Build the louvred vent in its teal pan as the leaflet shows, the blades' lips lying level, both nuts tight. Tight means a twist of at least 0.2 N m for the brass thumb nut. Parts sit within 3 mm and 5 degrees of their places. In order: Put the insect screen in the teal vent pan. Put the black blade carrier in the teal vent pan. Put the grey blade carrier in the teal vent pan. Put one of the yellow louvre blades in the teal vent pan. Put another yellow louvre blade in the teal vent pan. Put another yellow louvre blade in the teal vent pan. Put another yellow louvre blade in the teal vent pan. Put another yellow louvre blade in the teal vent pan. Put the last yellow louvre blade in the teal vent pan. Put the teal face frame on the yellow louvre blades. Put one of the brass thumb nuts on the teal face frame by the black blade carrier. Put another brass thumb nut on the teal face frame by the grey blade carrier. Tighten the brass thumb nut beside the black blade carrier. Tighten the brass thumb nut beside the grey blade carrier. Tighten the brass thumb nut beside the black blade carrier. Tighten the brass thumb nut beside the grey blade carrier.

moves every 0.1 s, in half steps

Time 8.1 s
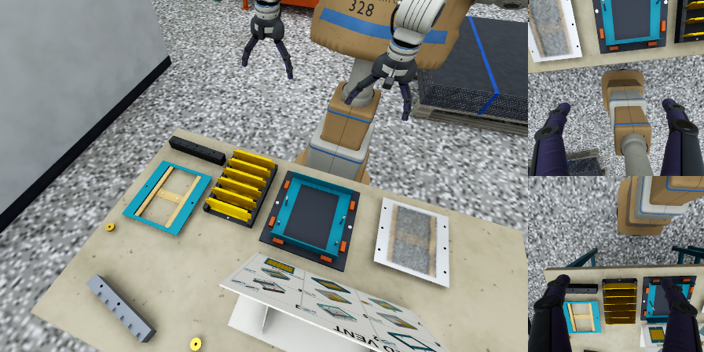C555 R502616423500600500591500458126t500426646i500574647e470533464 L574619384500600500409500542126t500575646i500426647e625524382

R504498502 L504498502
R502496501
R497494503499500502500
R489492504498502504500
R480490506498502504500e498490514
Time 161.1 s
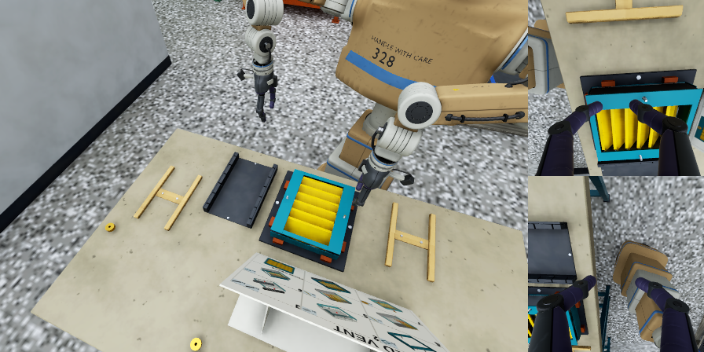C555 R502653419509599494539502592056t500464646i500536647e487569474 L564661342493600500462498408037t500527646i500473646e621574337

B519491476
B523489471
B527487466
B531485461
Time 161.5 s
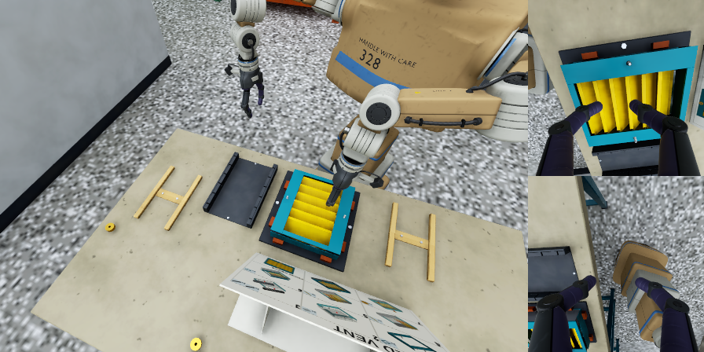C555 R490653425508599493547502588056t500464646i500536647e481569480 L545661342493600501454498411037t500527646i500473646e603574333

B535483457
B538482453
B539481451
B540480449
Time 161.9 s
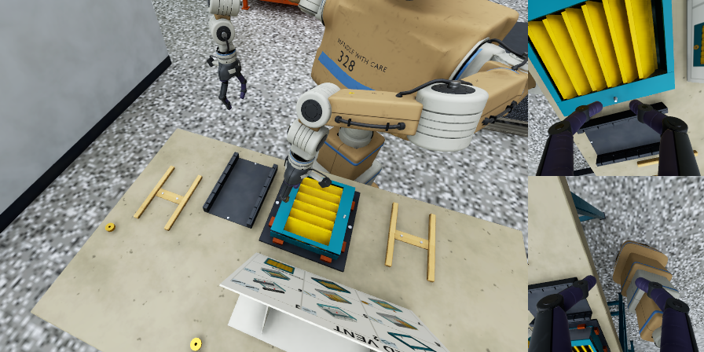C555 R472653435507599492559502581056t500464646i500536647e472569491 L515661346494600502442498419037t500527646i500473646e573574328

B543478446
B544478445
B543478445
B545477444
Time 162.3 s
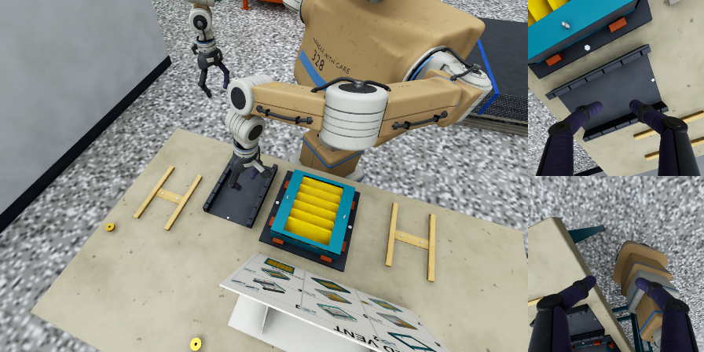C555 R455653451506599491571502570056t500464646i500536647e463569506 L482661355494600503429498429037t500527646i500473646e536574328

B544478445
B543479446
B541480448
B539480451
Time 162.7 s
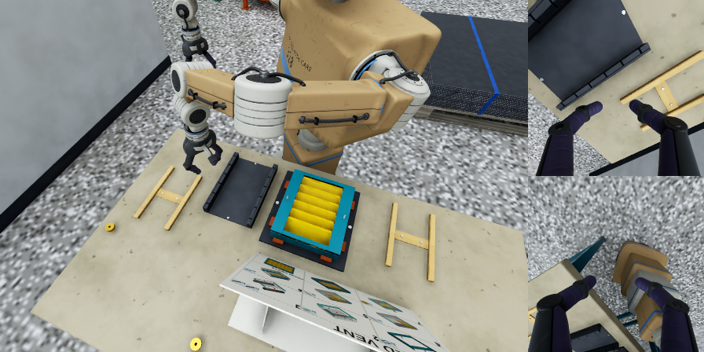C555 R440653468505599490582502558056t500464646i500536647e457569521 L452661369495600504419498442037t500527646i500473646e501574334

B537481454
B534483458
B531485461
B527487465
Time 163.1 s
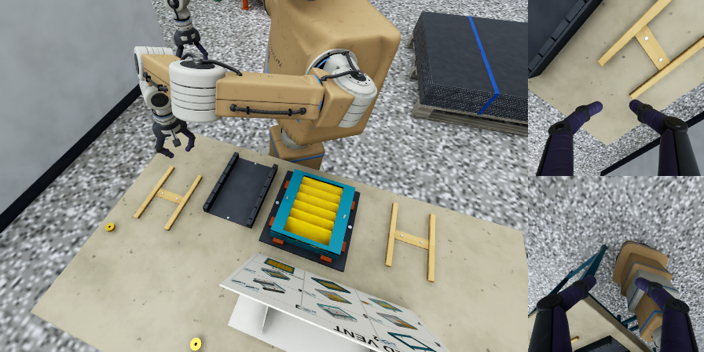C555 R430653483503599489588502547056t500464646i500536647e454569534 L430661384495600505412498452037t500527646i500473646e473574343

B523489471
B519491476
B515493482
B510495487
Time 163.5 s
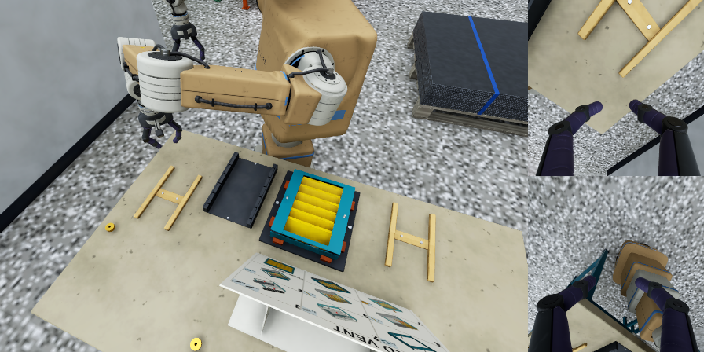C555 R426653491503599489591502542056t500464646i500536647e453569542 L420661392495600505409498458037t500527646i500473646e458574349

B505498493
hold
hold
hold
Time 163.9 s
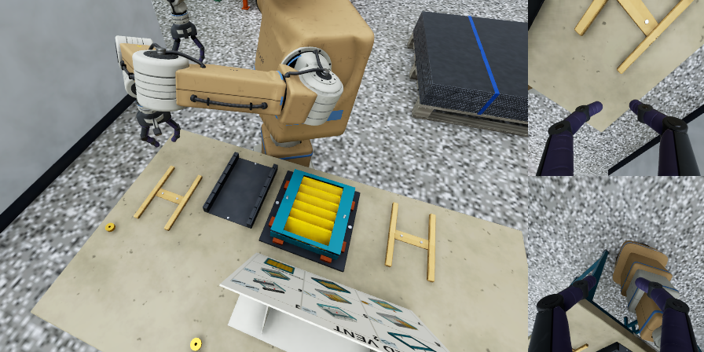C555 R426653492502599489591502541056t500464646i500536647e453569543 L419661393495600505409498458037t500527646i500473646e456574351

hold
L504498476
L508498449500502500500
L513498418
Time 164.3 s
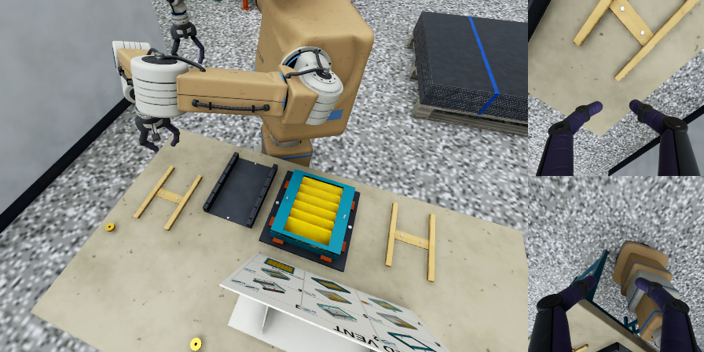C555 R426653492503599489591502541056t500464646i500536647e452569543 L419661386495600505409498459037t500527646i500473646e457574346

L515498395500504500500
L517498380500504500500
L517498376500504500500
L518498378498504499500
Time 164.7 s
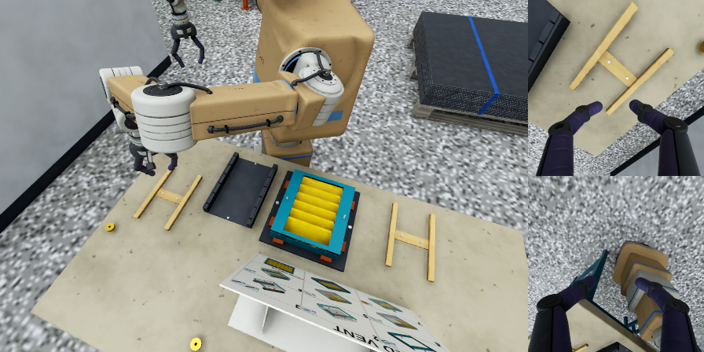C555 R426653492503599489591502541056t500464646i500536647e453569543 L422661361495600505408497462037t500527646i500473646e463573326

L519498375498506499500
L520498377498508499500e547494436
L523498372498510499500e548492443
L527498378498514499500
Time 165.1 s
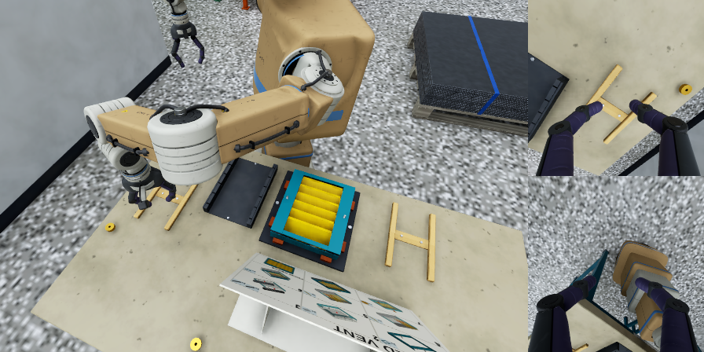C555 R426653492502599489591502541056t500464646i500536647e453569543 L427661334496600505405498468037t500527646i500473646e474572311

L531498378498516499500
L536498382498520499500
L538498381498524499500
L541496385496528500500
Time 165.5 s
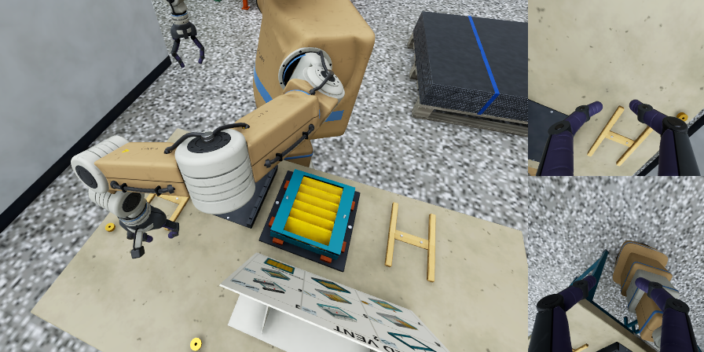C555 R426653492502599489591502541056t500464646i500536647e453569543 L434661308497600505401498484037t500527646i500473646e486573301

L546496385496532500500
L549496388496534500500
L553498388496536500500
L555498389494538499500
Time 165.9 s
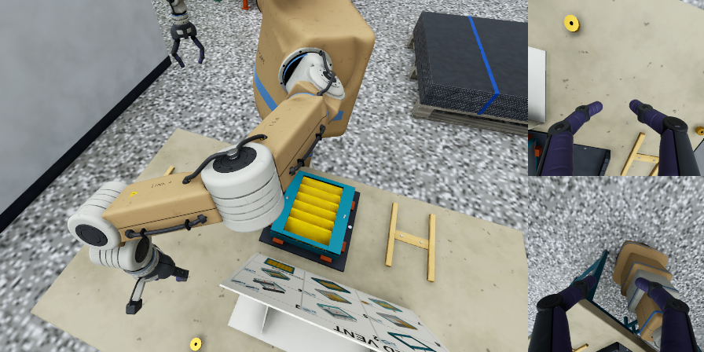C555 R426653492502599489591502541056t500464646i500536647e453569543 L444662284498600504400498509037t500527646i500473646e495574295

L557498390494540499500e516512490
L557496390495542498500e502520495
L556502391495542498500e489526500
L545522411496534500500e478534505
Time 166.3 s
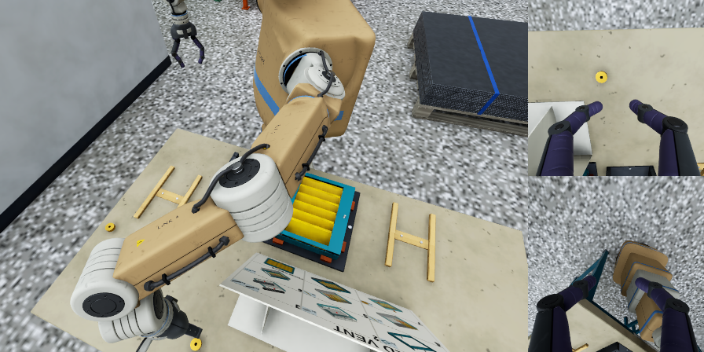C555 R426653492502599489591502541056t500464646i500536647e453569543 L456663260499600502407499537037t500527646i500473646e497578293

L535542432496526500500e473548507
L519548467496514498500
L509544491
L502524501
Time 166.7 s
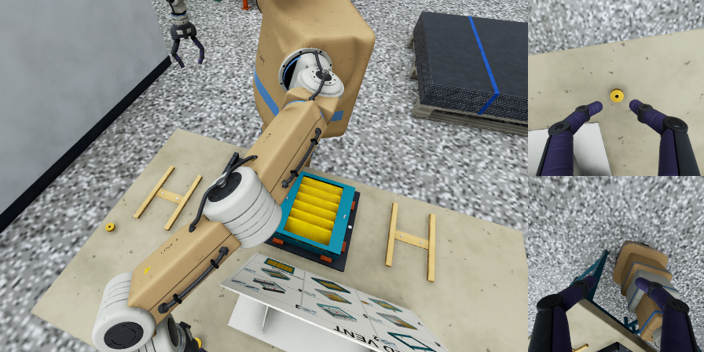C555 R426653492502599490591502541056t500464646i500536647e453569543 L460673253501600501411500545037t500527646i500473646e493586294

hold
hold
hold
hold
L500496504
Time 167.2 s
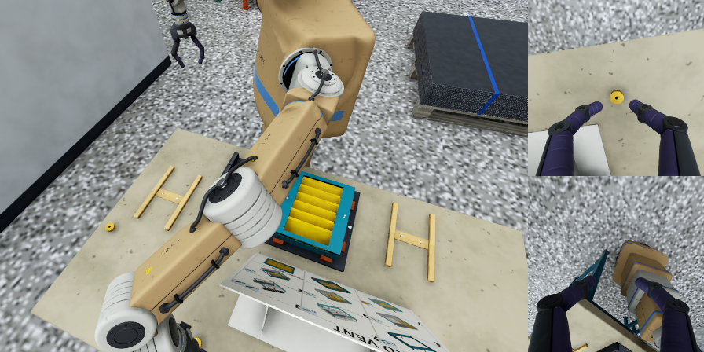C555 R426653492502599490591502541056t500464646i500536647e452569543 L459673253500600500411500545037t500527646i500473646e493587294

L499496508
hold
L501496507
hold
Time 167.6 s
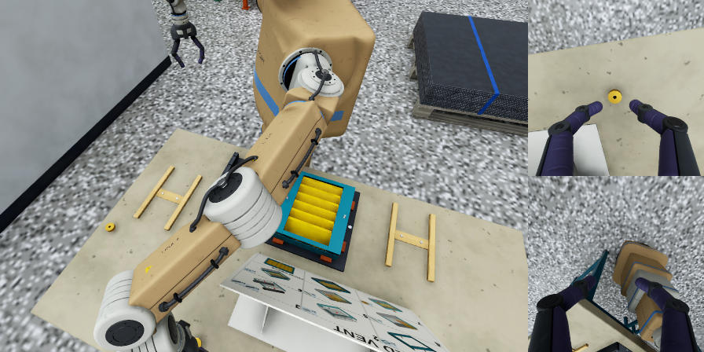C555 R426653492502599490591502541056t500464646i500536647e452569543 L459673254500600500411500545037t500527646i500473646e493586294

hold
L505512504499496502500
L506526505499492502500
L507532503500492500500
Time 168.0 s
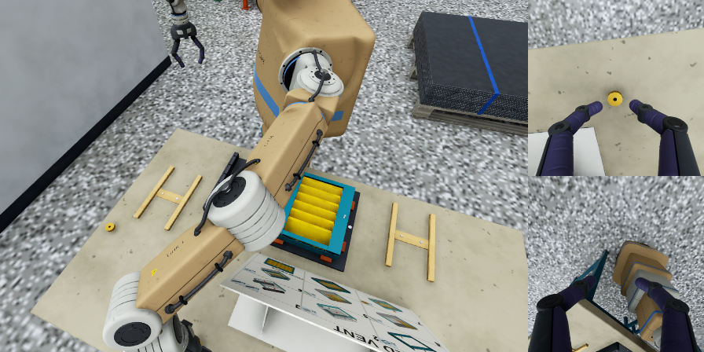C555 R426653492502599490591502541056t500464646i500536647e452569543 L459677254500600500409500542037t500527646i500473646e495588293

L505528504500494500500e490528507
L503524503e493526506
L503520503e491520505
L503510503e492510503
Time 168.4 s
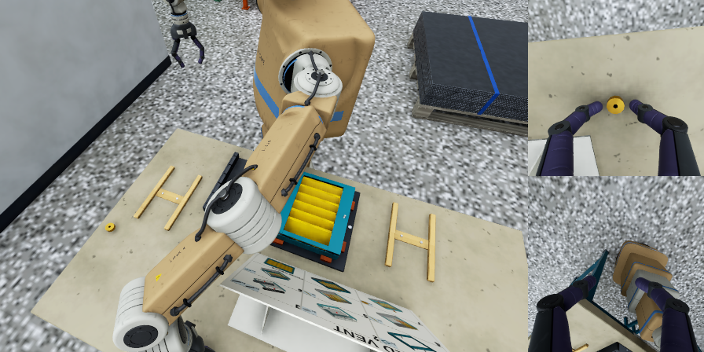C555 R426653492502599490591502541056t500464646i500536647e453569543 L459683255500600500408500540037t500527646i500473646e493593294

Le495504502
hold
Lt500493500i500506500
Lt500488500i500512500
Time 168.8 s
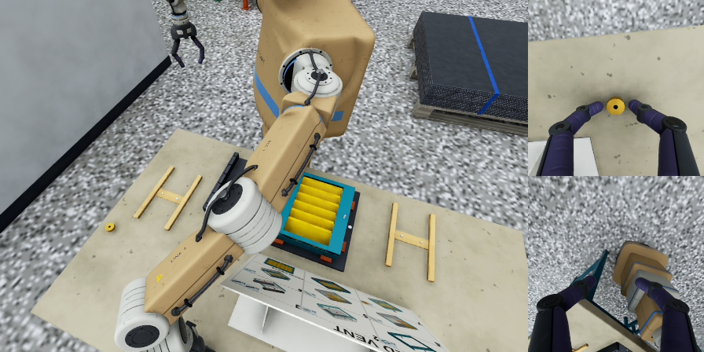C555 R426653492502599490591502541056t500464646i500536647e453569543 L459683254500600500408500540032t500524646i500475646e493593294

hold
Lt500496499i500505499
Lt500494497i500510496
Lt500489495i500516493
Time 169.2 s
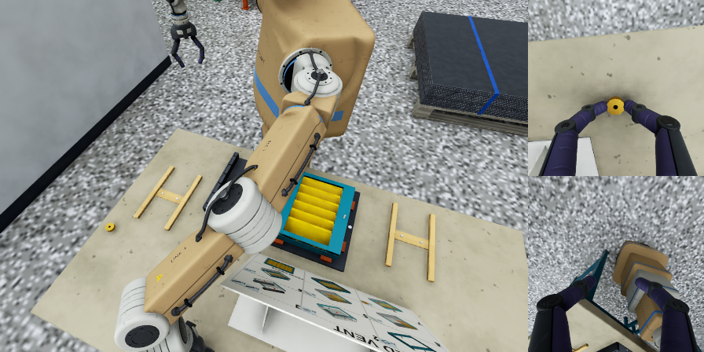C555 R426653492502599490591502541056t500464646i500536647e453569543 L459683254500600500408500540020t500518646i500481646e493593294

Li500516493
Lt500488496i500517494
hold
hold
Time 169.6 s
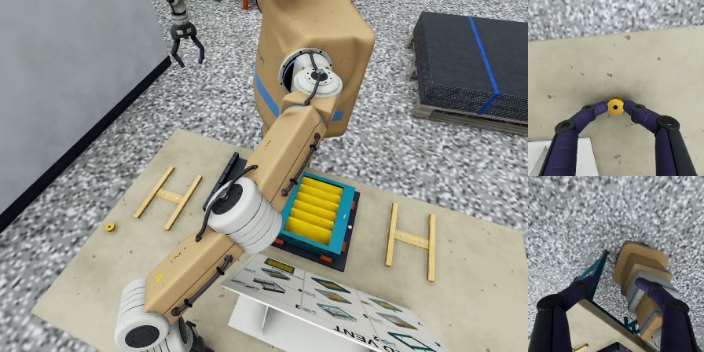C555 R426653492502599490591502541056t500464646i500536647e453569543 L459683254500600500408500540019t500517646i500482646e493593294

R489502515t500505500i500494500 L503472503
R471506531502502501500 L502448505
R451512550504504502500t500505500 L501422513
R437516561505506502500t500505500i500495500 L496408524
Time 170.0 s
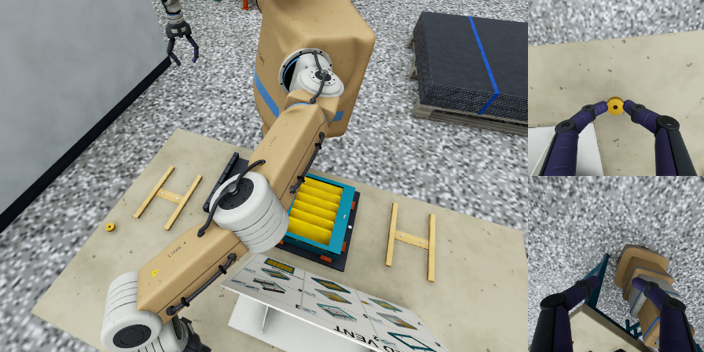C555 R418655499502600491592502539045t500469646i500530647e452571543 L459671256499600500408500540019t500517646i500482646e496587292

R426518572506506501500t500505499i500493498 L474416548500498500500
R422518575508506501500t500513496i500480494 L446438570500496500500
R416520578507508503500t500501500i500499500 L426458585501494498500
R420520576507508503500 L423472592501494498500e443478534
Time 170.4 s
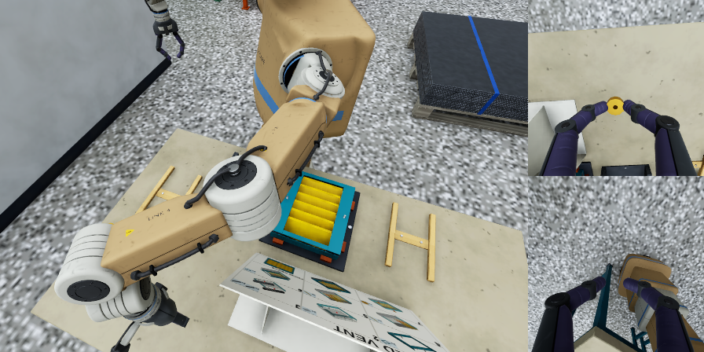C555 R401660515502600495594500534027t500476645i500520645e448573539 L447660270500600499407500537019t500517646i500482646e494580294

R423518573507506503500 L433478604500490500500e456476529
R434516562507504503500 L452478610502484501500e475470522
R453510547506504505500i500502500 L479480614502480501500e492472512
R467506533 L502484622502474501500e502476505
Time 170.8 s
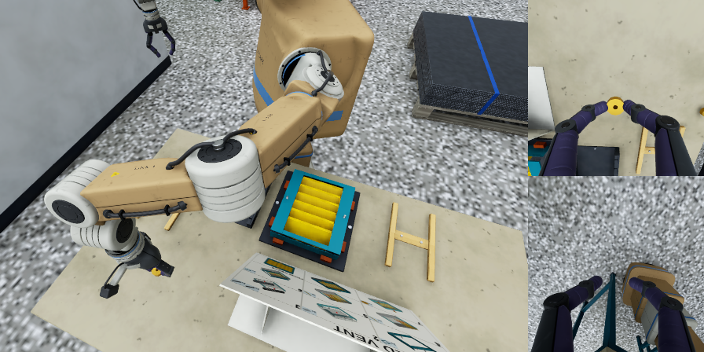C555 R388663527501600499595500531038t500472646i500527647e441577528 L438656293500600499403500526019t500517646i500482646e490574298

R484502517 L518486625502472501500e505476504
L528486622503470499500e499478508
L531486621503470499500e490480513
L531488621503470499500e479476521
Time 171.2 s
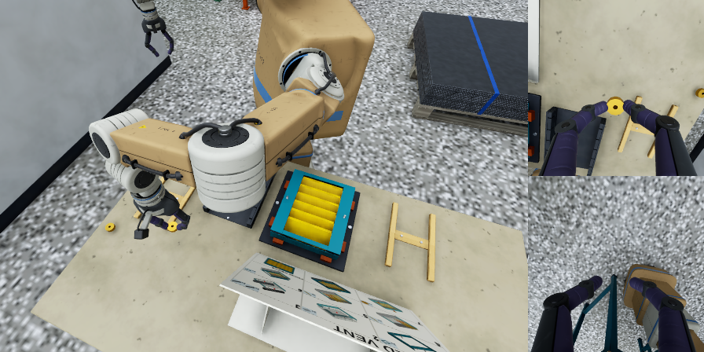C555 R386663528500600499595500531038t500472646i500527647e440579526 L443654319499600498400499504019t500517646i500482646e490569299

L529488614503472499500e472476527
L526490602503476499500e470484528
L521490580504480500500
R504496500 L515492555503486499500
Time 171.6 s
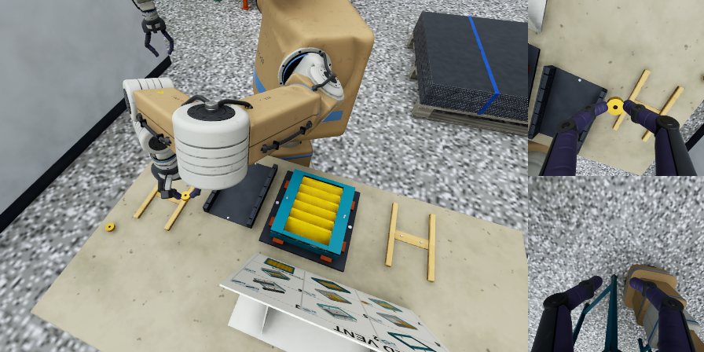C555 R386664528500600500595500531038t500472646i500527647e440579526 L447652338499600499401499487019t500517646i500482646e485565304

L509496528
hold
hold
hold
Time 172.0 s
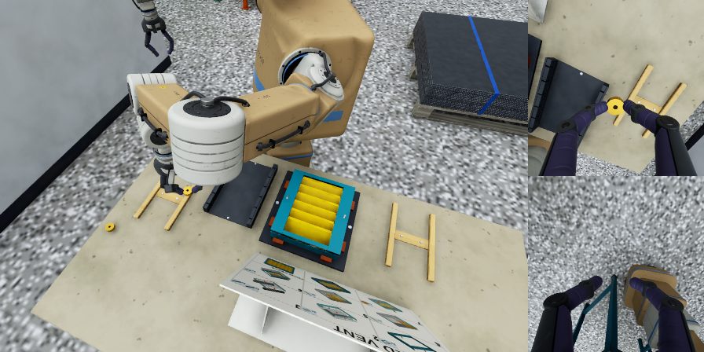C555 R386663528500600500595500531038t500472646i500527647e440578526 L448652341500600499401500486019t500517646i500482646e484564306

L503498499502500501500
hold
hold
hold
B500499503
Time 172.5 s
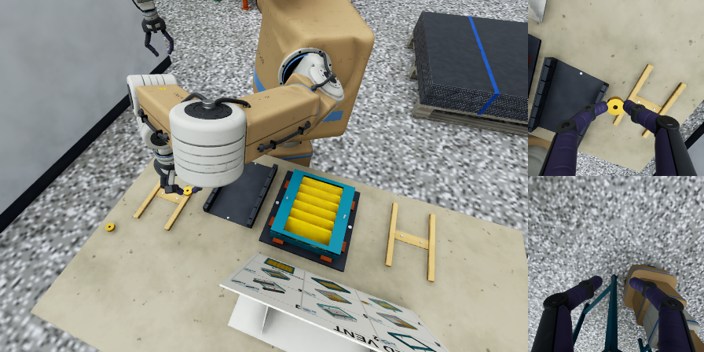C555 R386663528500600500595500531038t500472646i500527647e440578526 L448652341500600500401500486019t500517646i500482646e484564305

B499498511
B498496524
R506496501 B496494537
B495492547
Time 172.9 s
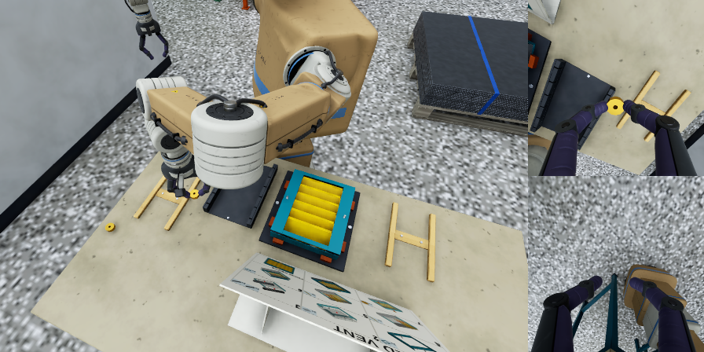C555 R380664521500600499593500537038t500472646i500527647e434578522 L454652338500600500402500479019t500517646i500482646e493564305

B494491557
B494489566
B493488573
B493487577
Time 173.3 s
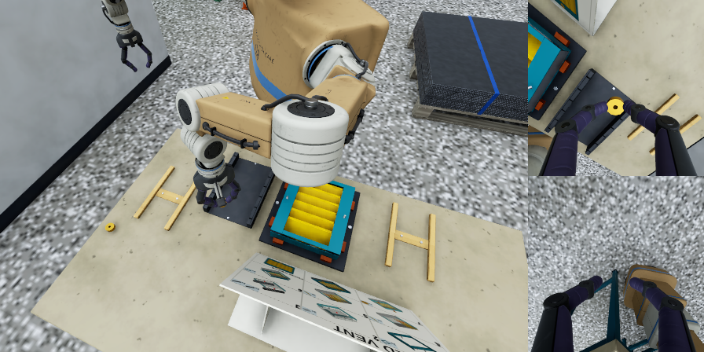C555 R367663497500600499584500554038t500472646i500527647e420578508 L475652331500600500408500461019t500517646i500482646e519564306

B493488576
B492488575
B492488573
B493489568
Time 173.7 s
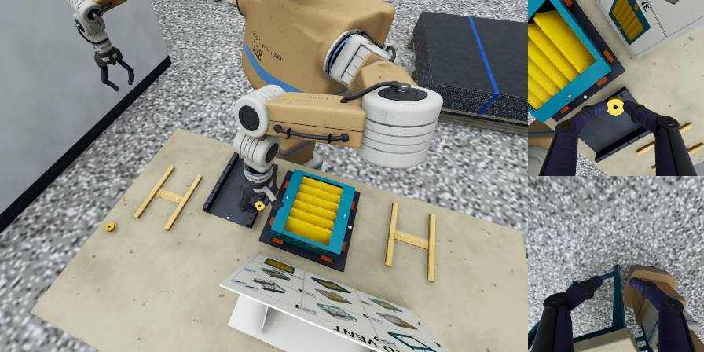C555 R358663467500600500570500571038t500472646i500527647e407578490 L500652329500600500419500442019t500517646i500482646e548565315

B494490561
B495491550
B496493540
B498496527
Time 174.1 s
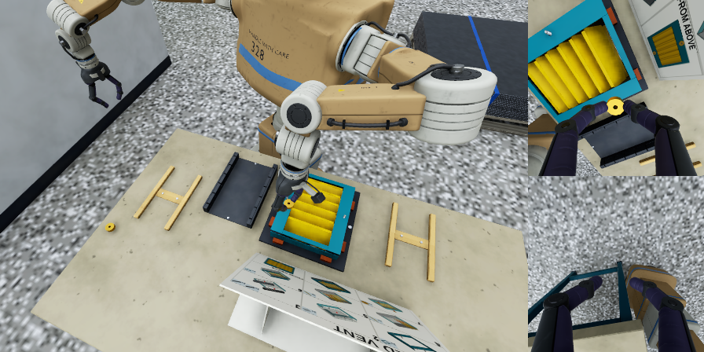C555 R356663445500600500558500581038t500472646i500527647e400579475 L517652331500600500429500430019t500517646i500482646e567565324

B499498514
B500499508
B502499513
B505499525
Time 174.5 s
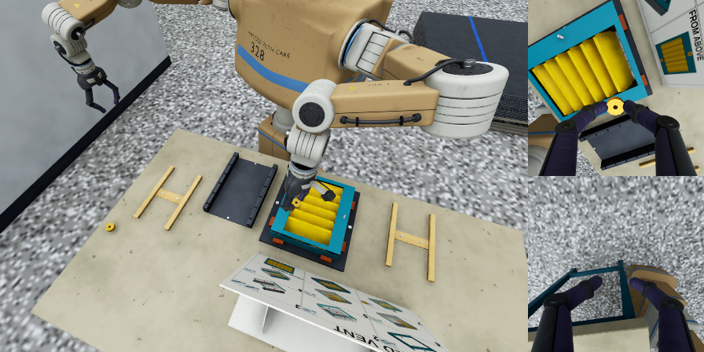C555 R356663438500600500554500584038t500472646i500527647e399578470 L521652331500600500432500427019t500517646i500482646e572565326

B508499537
B510499549
B512499559
B514498568
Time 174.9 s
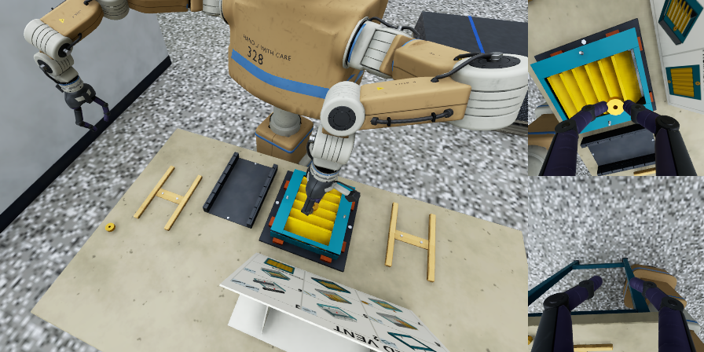C555 R355664413500600500542500591038t500472646i500527647e394579450 L534652329500600500442500418019t500517646i500482646e585565331

B515498574
B515499575
B516499576
B516498576
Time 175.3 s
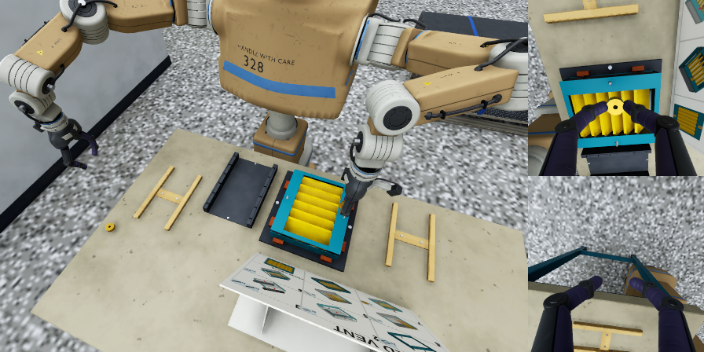C555 R362663372500600500521500598038t500472646i500527647e391578417 L555652330500600500462500408019t500517646i500482646e604565343

B514498572
B513499566
B511499555
B509499546
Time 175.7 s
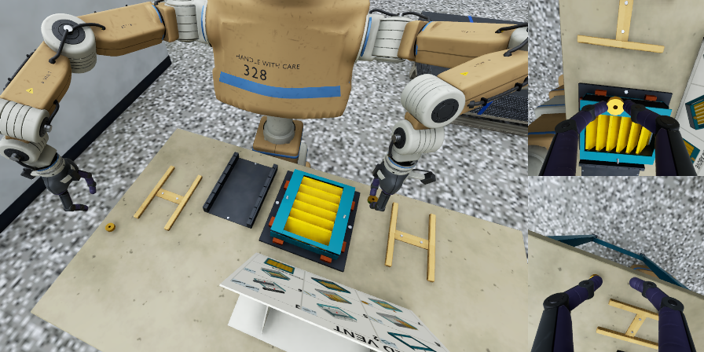C555 R376663338500600500502500600038t500472646i500527647e395578388 L573652334500600500481500402019t500517646i500482646e619564357

B507499534
B504499522
hold
hold
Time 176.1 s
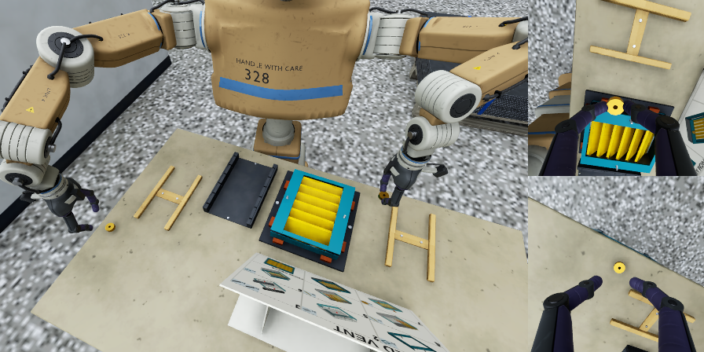C555 R382663326500600500495500600038t500472646i500527647e398578377 L579652337500600500488500401019t500517646i500482646e623564363

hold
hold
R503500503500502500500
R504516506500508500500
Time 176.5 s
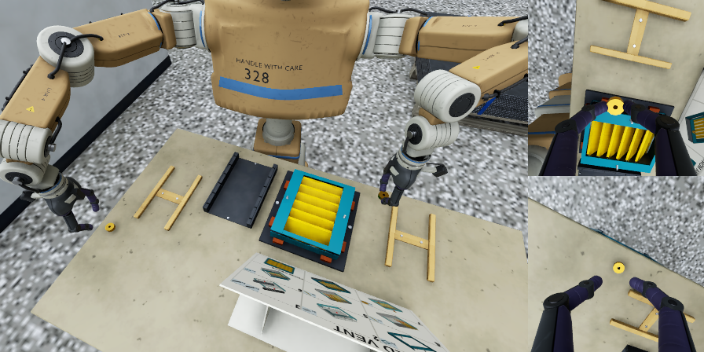C555 R382664326500600500495500600038t500472646i500527647e398579378 L579652337500600500488500401019t500517646i500482646e623564363

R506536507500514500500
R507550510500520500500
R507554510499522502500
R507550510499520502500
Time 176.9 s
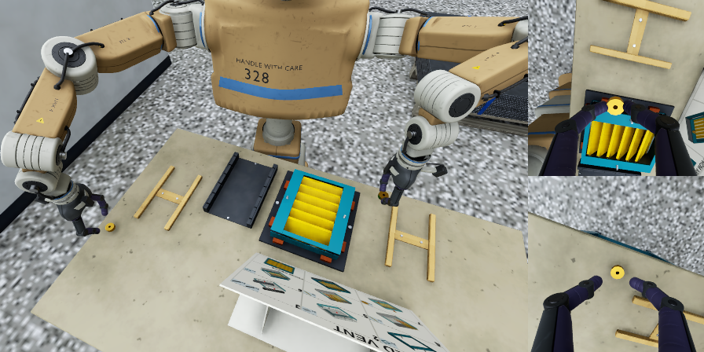C555 R383674327500600500508500600038t500472646i500527647e397584378 L579652337500600500488500401019t500517646i500482646e623564363

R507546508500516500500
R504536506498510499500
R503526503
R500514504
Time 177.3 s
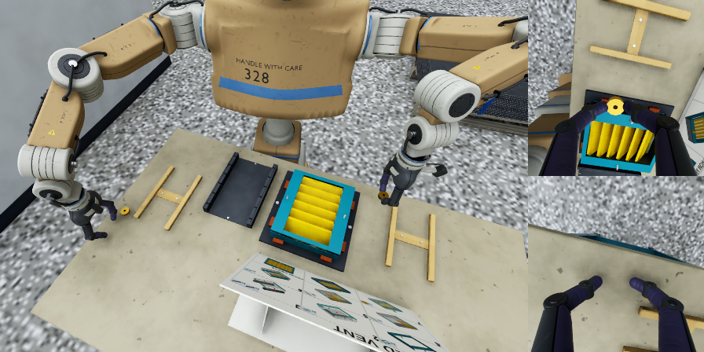C555 R384682328500600500517500599038t500472646i500527647e397590378 L579652337500600500488500401019t500517646i500482646e623564363

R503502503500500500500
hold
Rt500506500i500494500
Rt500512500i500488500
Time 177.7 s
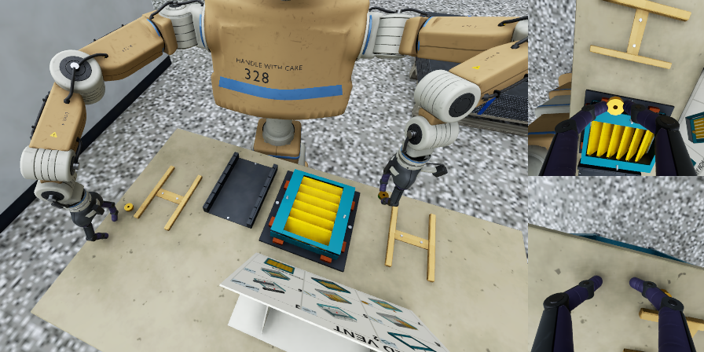C555 R384683328500600500517500599036t500473646i500526647e397591377 L579652337500600500488500401019t500517646i500482646e623564363

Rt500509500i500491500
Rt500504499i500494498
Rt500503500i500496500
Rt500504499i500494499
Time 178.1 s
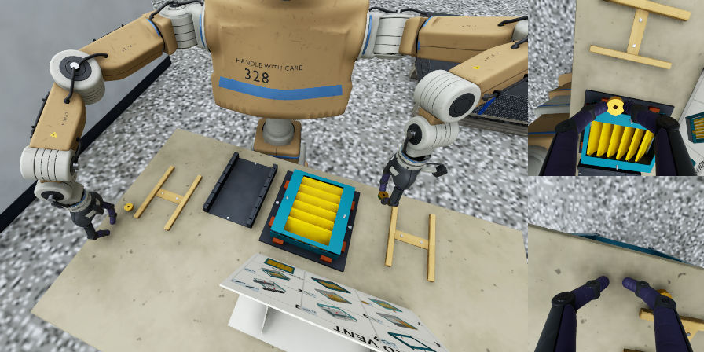C555 R384683328500600500517500599017t500483646i500516646e397591377 L579652337500600500488500401019t500517646i500482646e623564363

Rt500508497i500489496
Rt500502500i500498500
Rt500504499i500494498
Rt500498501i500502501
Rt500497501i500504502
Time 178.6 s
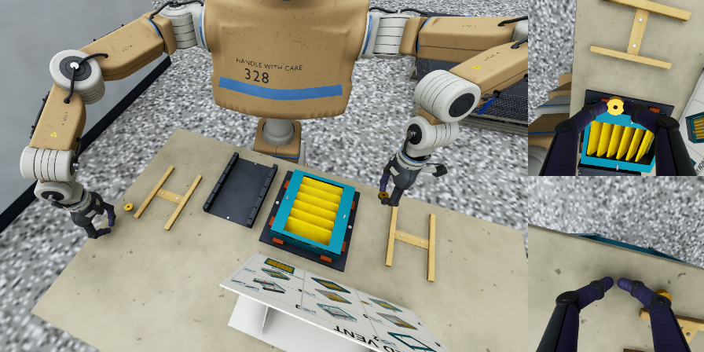C555 R384683328500600500517500599004t500489644i500509644e397591377 L579652337500600500488500401019t500517646i500482646e623564363

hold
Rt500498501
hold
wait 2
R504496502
